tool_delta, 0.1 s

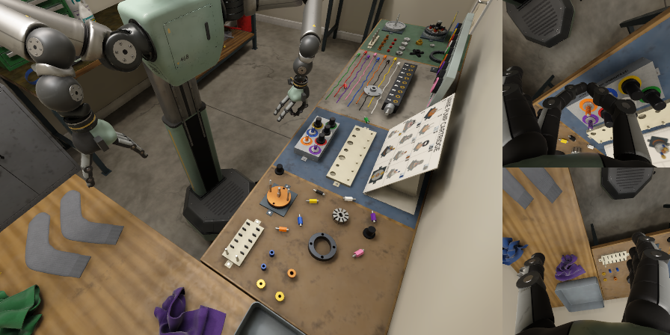R -400 521 438, 0 100 0, 69 0 73, 126, tips 0 -75 145, 23 74 147, 0 74 147, -23 74 147. L 161 787 933, -4 100 -2, 96 4 29, 0, tips 0 9 145, 23 -92 137, 0 -5 146, -23 -92 138. Base. Camera 1789, -5 78 62, 100 6 0

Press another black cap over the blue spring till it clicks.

R498500501 L499500501500500500501t500498499i500501502m500504498r500498498 B447492500
